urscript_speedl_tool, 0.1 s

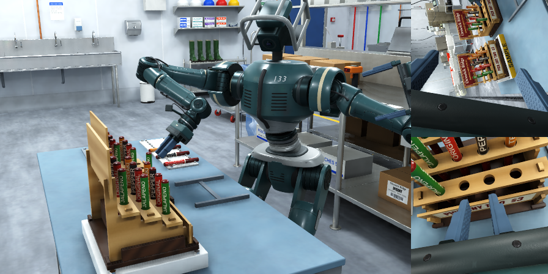R -159 439 1421, -67 68 -30, -40 1 92, 27. L 436 200 1123, -89 34 31, 23 91 -35, 110. Base. Camera 567, 0 26 97, 100 2 0

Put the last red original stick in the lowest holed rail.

speedl(in_tool([-0.065, 0.107, -0.015, 0.03, -0.69, -0.03]), a=5) # right
rq_move(192) # right
speedl(in_tool([0.000, 0.000, 0.000, 0.00, 0.00, 0.00]), a=5) # left
rq_move(0) # left
set_base([0.000, 0.000, 0.00])
